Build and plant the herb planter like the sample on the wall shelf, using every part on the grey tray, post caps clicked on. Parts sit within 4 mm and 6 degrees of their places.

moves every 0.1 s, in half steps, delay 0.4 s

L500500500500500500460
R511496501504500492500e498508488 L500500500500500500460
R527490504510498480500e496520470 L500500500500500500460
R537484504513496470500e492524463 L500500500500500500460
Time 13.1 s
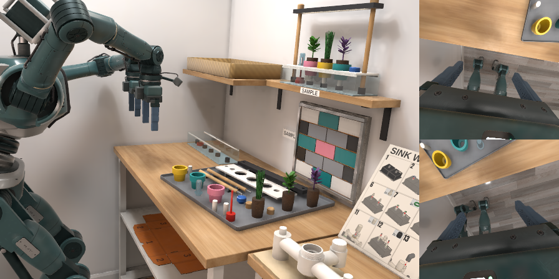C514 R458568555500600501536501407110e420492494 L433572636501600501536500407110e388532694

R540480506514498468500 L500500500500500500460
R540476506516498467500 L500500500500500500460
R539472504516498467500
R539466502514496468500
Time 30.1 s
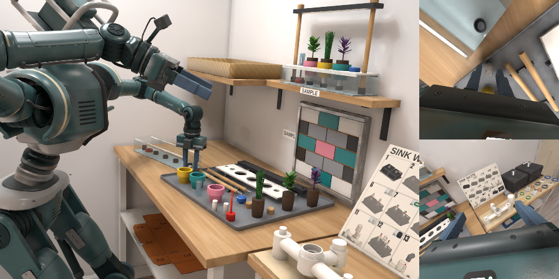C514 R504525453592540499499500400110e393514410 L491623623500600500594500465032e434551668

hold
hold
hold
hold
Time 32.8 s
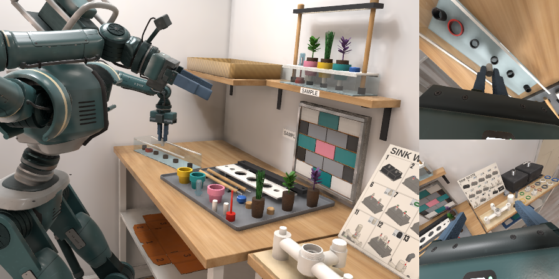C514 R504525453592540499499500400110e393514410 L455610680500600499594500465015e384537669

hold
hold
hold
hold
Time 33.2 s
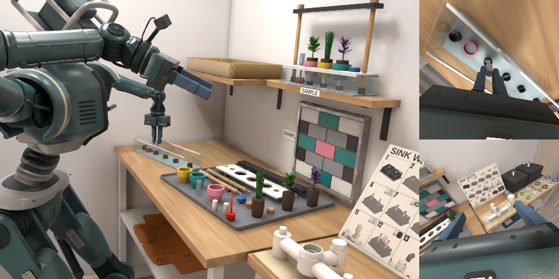C514 R504525453592540499499500400110e393514410 L448617690500600499594500465015e382537668

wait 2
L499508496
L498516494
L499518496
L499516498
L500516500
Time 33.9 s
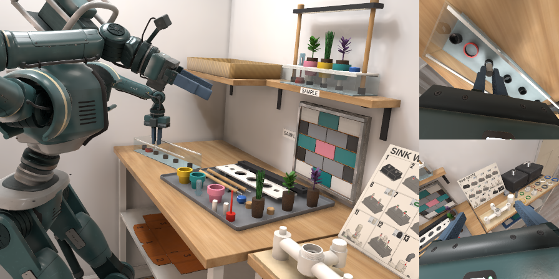C514 R504525453592540499499500400110e393514410 L448617691500600500594500465015e382537668

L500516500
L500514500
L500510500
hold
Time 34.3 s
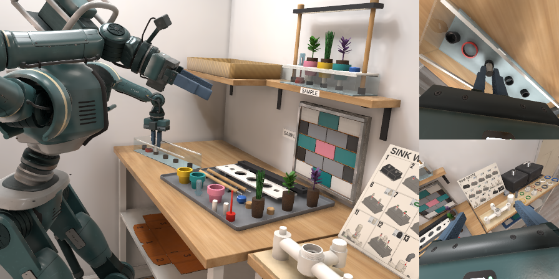C514 R504525453592540499499500400110e393514410 L448621690500600500594500465015e382537668

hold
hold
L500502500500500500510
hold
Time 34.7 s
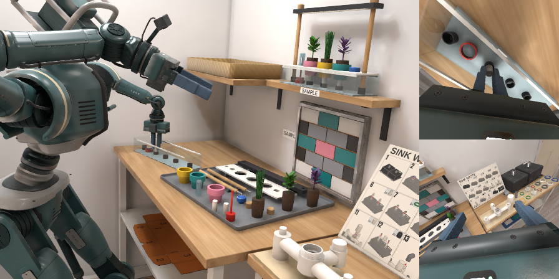C514 R504525453592540499499500400110e393513410 L448623690500600500594500465015e383538669

hold
hold
hold
hold
L500478500
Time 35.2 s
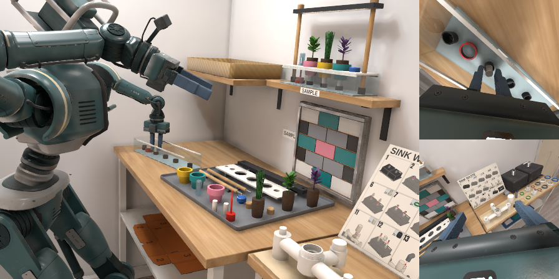C514 R504525453592540499499500400110e393514410 L448624690500600500594500465025e383538669

L504456494500498500507e481500494
L519446475500496500500
L538448451500492500500
L551460426500486500500
L557472411500484500500
L556480403500482500500
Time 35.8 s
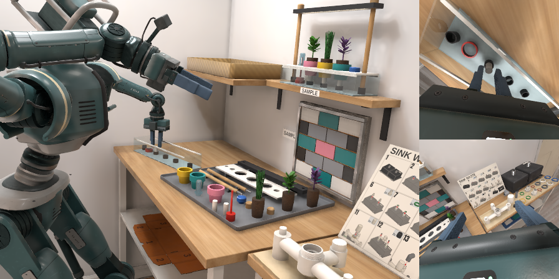C514 R504525453592540499499500400110e393514410 L448619690500600500594500466027e382537668

L553488400500482500500
L548494399498484501500e555520513
L548496397498484501500
L547498396500484500500
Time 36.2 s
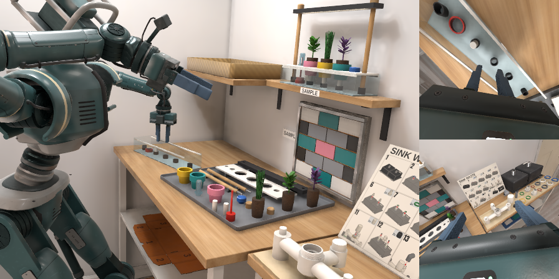C514 R504525453592540499499500400110e393514410 L458610676500600500597500474032e386537669

L543502395500484500500
L541502396500484500500
L541502396499484498500
L540502394497486499500
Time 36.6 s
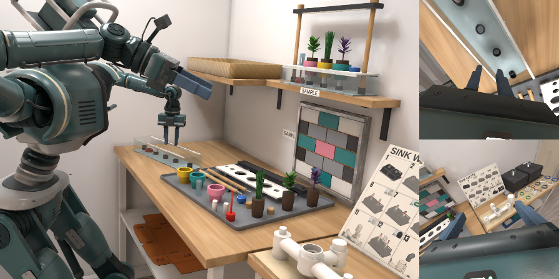C514 R504525453592540499499500400110e393513410 L469608654500600500599500486032e398540672

L538504392498486501500
L538504392500484500500
L538504392500484500500
L536504393500486500500e604516450
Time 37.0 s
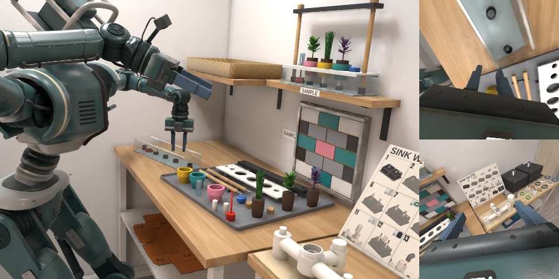C514 R504525453592540499499500400110e393513410 L480608629500600500600500499032e422545672

L538504392498486501500
L538502394499486498500
L536504393499486498500
L536504393500486500500
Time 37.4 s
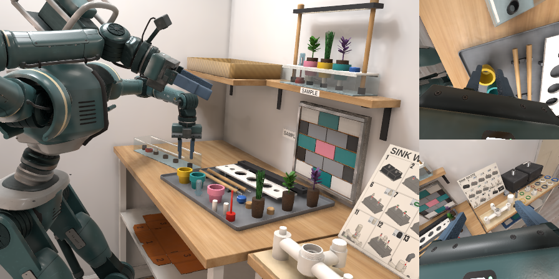C514 R504525453592540499499500400110e393513410 L487609609500600500600500509032e440550666

L538502392498486501500
L538502392497486499500
L538502394499484498500
L538502394500484500500e552502398
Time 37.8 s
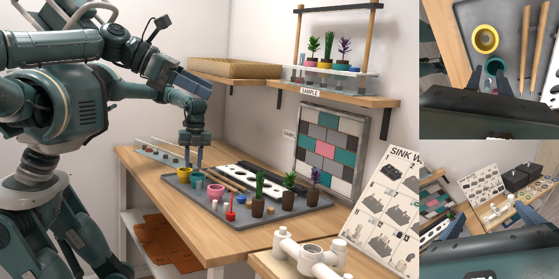C514 R504525453592540499499500400110e393513410 L496610583500600500598500520032e465554647

L539502396500486500500e543500397
L538506405499486498500e532498407
L534510419499486498500e521502419
L526514440497490499500
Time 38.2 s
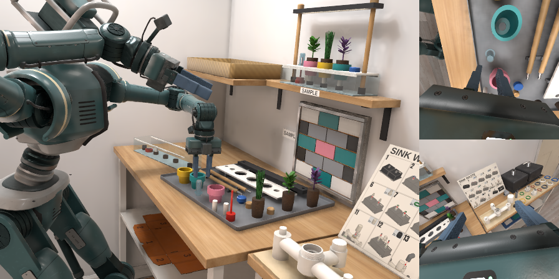C514 R504525453592540499499500400110e393513410 L505610560500600500595500531032e478556626

L518518465
L508512485500498500500
hold
L500502500
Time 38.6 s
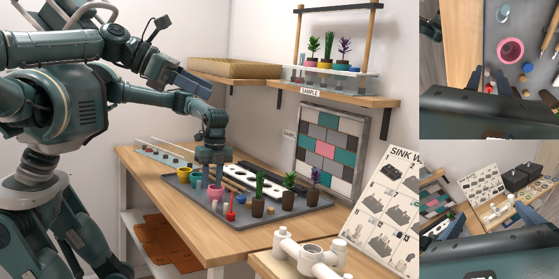C514 R504526453592540499499500400110e393514410 L513612541500600500591500541032e483556608

hold
hold
hold
L501520502
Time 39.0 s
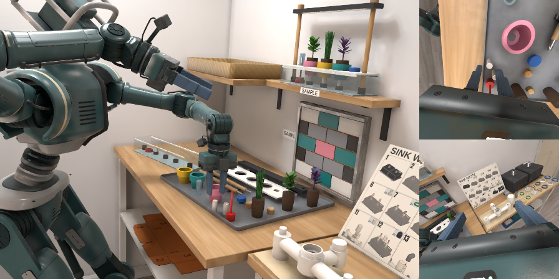C514 R504525453592540499499500400110e393514410 L514614537500600500591500542032e484557605

L501542502
L499548503
L500536500
L500520500
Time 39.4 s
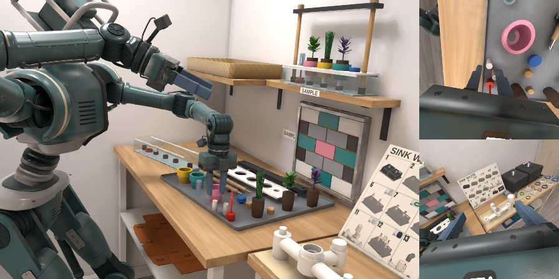C514 R504525453592540499499500400110e393514410 L514614537500600500591500542032e483557606

hold
hold
L500500500500500500479
hold
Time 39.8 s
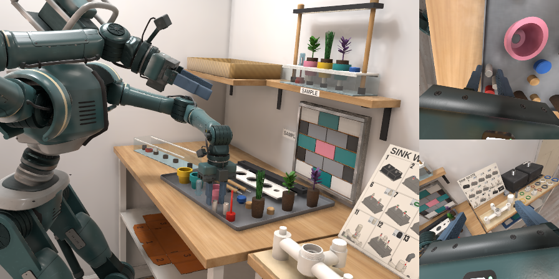C514 R504525453592540499499500400110e393514410 L514623538500600500591500542032e483561605

hold
hold
hold
hold
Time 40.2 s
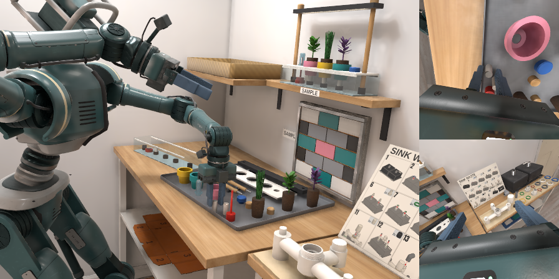C514 R504525453592540499499500400110e393514410 L514623538500600500591500542018e483561605

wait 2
L496480501
L492458507
L477442527
L462440551500496500500
L455444572500494500500
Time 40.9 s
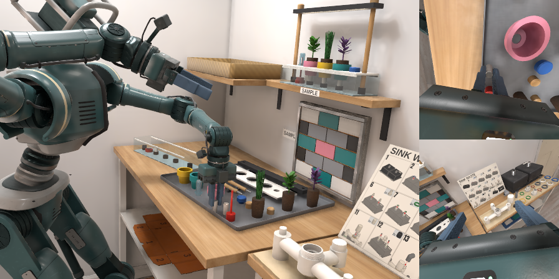C514 R504525453592540499499500400110e393514410 L514623538500600500591500542015e483561605

L451454586501494502500
L455462598501494502500
L459470603501494502500
L462476608501494502500
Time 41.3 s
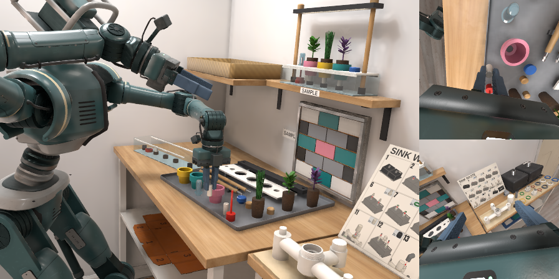C514 R504525453592540499499500400110e393514410 L508611545501600500590499544015e482557613

L467480608500494500500
L469484610503494501500
L472490611503494501500
L472492611501494502500
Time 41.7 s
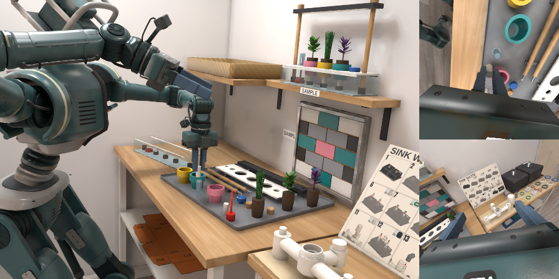C514 R504525453592540499499500400110e393514410 L498603569500600499588500548015e471552639

L474496610500494500500
L474498612500494500500
L474500612
L474502610503496501500
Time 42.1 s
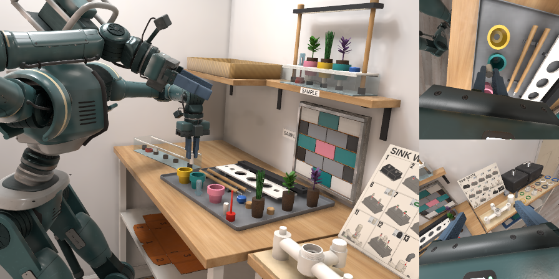C514 R504525453592540499499500400110e393514410 L491600592500600500586500552015e454550657

L474504610503494501500
L473506608500494500500
L471510609500494500500
L467512608502494499500
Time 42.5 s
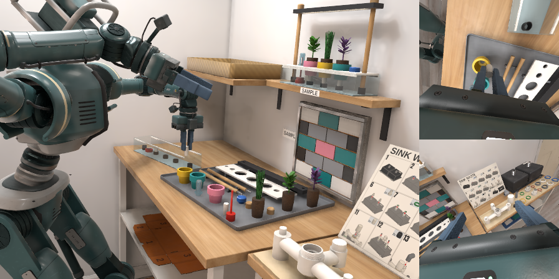C514 R504525453592540499499500400110e393514410 L486600613500600499584500554015e438548667

L464516607502496499500e418488507
L464520605500496500500e423486498
L460522602500494500500e431484496
L455528599503494501500e437484494
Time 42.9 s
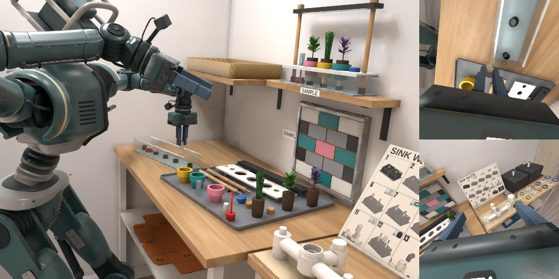C514 R504525453592540499499500400110e393514410 L480602636500600500581500558015e417543672

L453532594502494499500e449492492
L453538581500494500500
L459538567
L470536544
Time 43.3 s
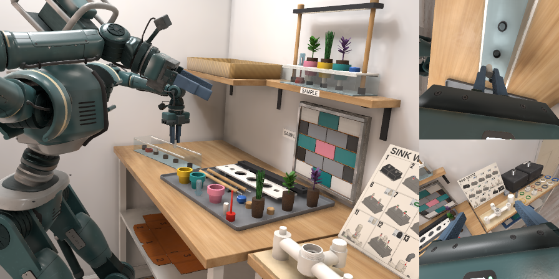C514 R504525453592540499499500400110e393514410 L470607661500600500579500561015e397539672

L482532523
L492520509
L497508503500498500500
L500500500
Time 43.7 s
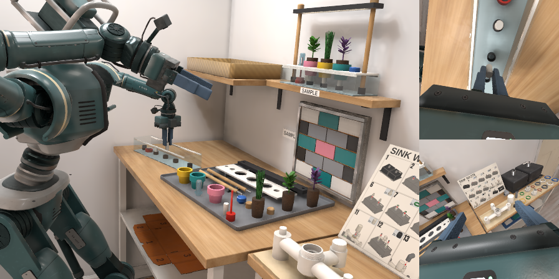C514 R504525453592540499499500400110e393514410 L461614675500600500577500564015e390538671

hold
hold
hold
hold
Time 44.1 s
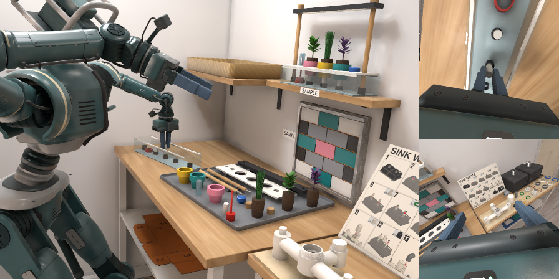C514 R504525453592540499499500400110e393514410 L460618677500600500577500564015e390538671

L504506499
L506514498
L504516499
L500516500
L500516500
L500516500
L499514498
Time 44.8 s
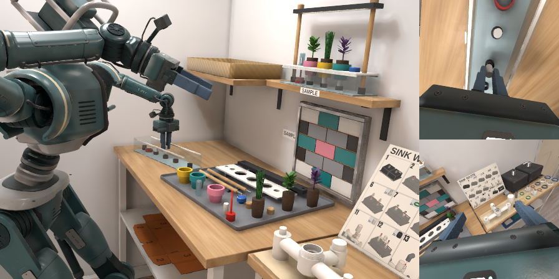C514 R504525453592540499499500400110e393514410 L460619677500600500577500564015e391538671

L500510500
hold
hold
hold
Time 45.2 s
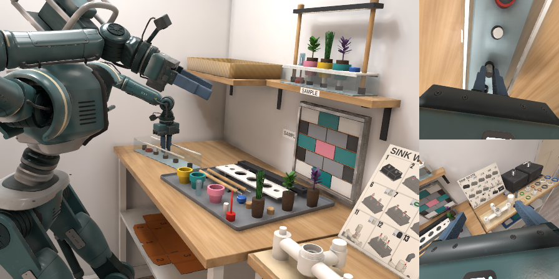C514 R504525453592540499499500400110e393514410 L460623677500600500577500564015e392538671

L499500498500500500510
hold
L500500500
hold
hold
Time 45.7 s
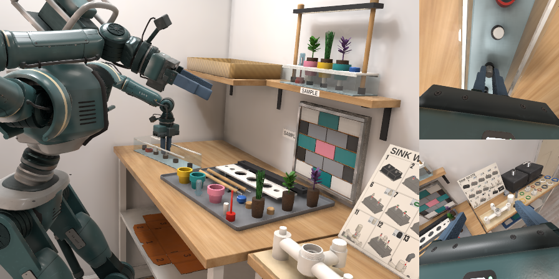C514 R504525453592540499499500400110e393514410 L460624677500600500577500564015e392538671

hold
L502480499
L503456497500500500507
L509432489e484502497
L517422475500502500500e491508499
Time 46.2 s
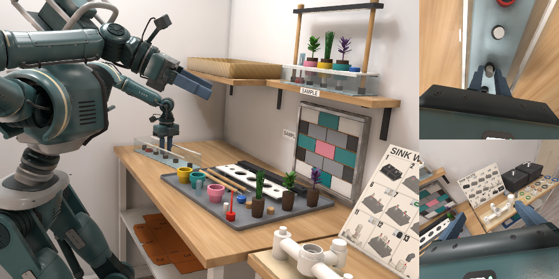C514 R504525453592540499499500400110e393514410 L460624677500600500577500564025e392538671

L531424454500504500500
L542434431501506502500
L547450414501506502500
L548464406500506500500
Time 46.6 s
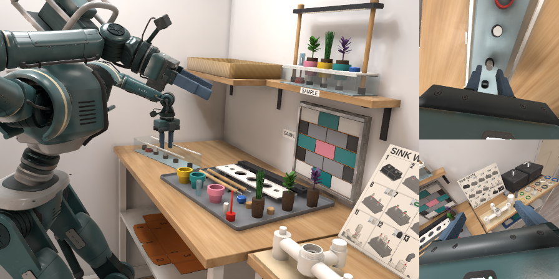C514 R504525453592540499499500400110e393513410 L462613675500600500577500564032e390538671

L547478400500506500500
L546486398498506501500
L543492397498506501500
L543498397500506500500
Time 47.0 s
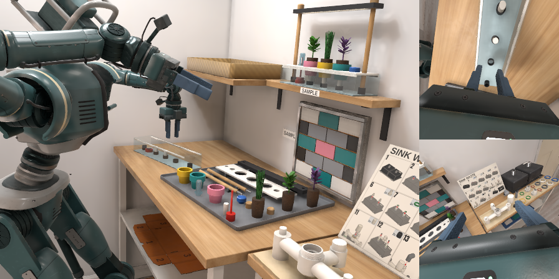C514 R504525453592540499499500400110e393513410 L470601662500600500579500561032e396539672

L543502397500506500500
L543504397
L541506396497504499500
L541508396497506499500
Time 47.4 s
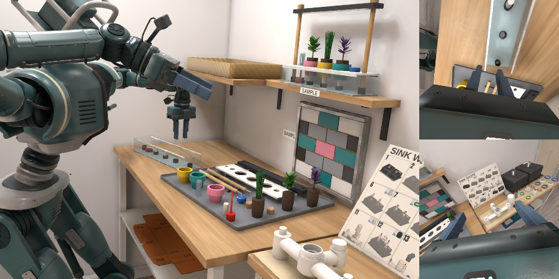C514 R504525453592540499499500400110e393513410 L480597641500600500582500558032e413542673

L541508396500506500500e602516451
L541510396500504500500e597514444
L538512394500504500500e590512440
L538514394500504500500
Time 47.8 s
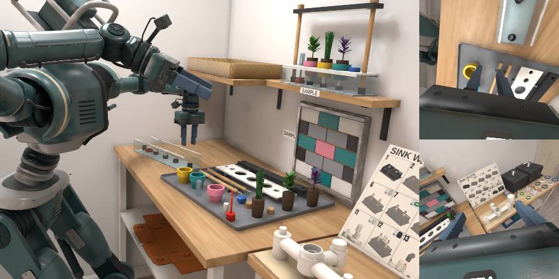C514 R504525453592540499499500400110e393513410 L489598618500600500584500555032e434547668

L539512396499504498500
L539514396497506499500
L539516396
L540516394500506500500
